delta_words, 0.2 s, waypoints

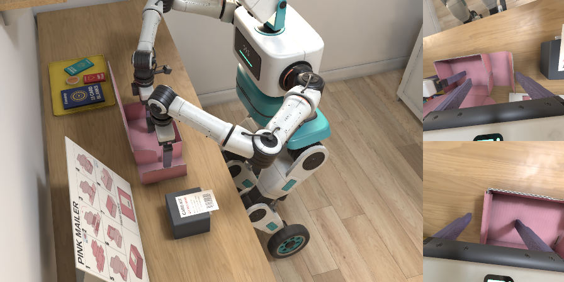R -226 1178 1270, -4 100 3, 28 4 -96, 128. L -145 1069 1021, -8 96 26, 27 28 -92, 128. Base. Camera 1199, 1 72 70, 100 -1 0

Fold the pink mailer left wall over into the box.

R right 1 down 17 near 1 tipright 2 L left 2 down 36 near 10 tipright 1 close 8 B500500500
